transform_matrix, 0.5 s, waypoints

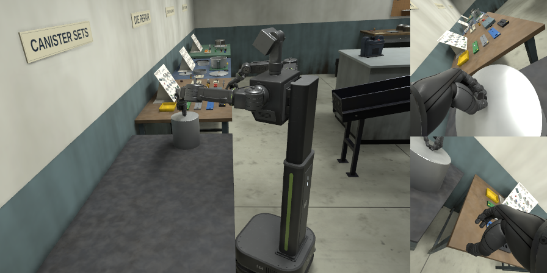R 523 -376 275, 0 0 -100, 97 25 0, 44, tips 13 11 104, 20 68 105, 5 67 105, -8 34 55, -18 33 50. L 663 11 217, 2 -4 -100, -71 71 -4, 7, tips 12 -26 104, 21 -45 106, 5 -46 105, -8 -36 47, -18 -35 43. Base. Camera -556 1473 908, 54 -74 -41, -82 -57 -5
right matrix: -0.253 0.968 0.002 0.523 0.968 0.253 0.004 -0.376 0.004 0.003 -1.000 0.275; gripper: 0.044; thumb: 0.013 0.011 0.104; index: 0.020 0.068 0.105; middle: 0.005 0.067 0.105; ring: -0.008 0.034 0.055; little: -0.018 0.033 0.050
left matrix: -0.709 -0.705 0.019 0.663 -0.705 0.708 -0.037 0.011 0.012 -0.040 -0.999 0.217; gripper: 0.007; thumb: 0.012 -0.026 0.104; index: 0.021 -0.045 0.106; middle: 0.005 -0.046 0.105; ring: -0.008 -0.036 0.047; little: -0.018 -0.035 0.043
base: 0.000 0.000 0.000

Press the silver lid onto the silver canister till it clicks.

right matrix: -0.253 0.967 0.000 0.524 0.967 0.253 0.003 -0.376 0.003 0.001 -1.000 0.274; ring: -0.009 0.034 0.055
left matrix: -0.709 -0.705 0.015 0.663 -0.705 0.708 -0.035 0.011 0.014 -0.035 -0.999 0.213; gripper: 0.000; thumb: 0.015 -0.043 0.099; index: 0.017 -0.033 0.102; middle: 0.005 -0.039 0.102; ring: -0.008 -0.035 0.048
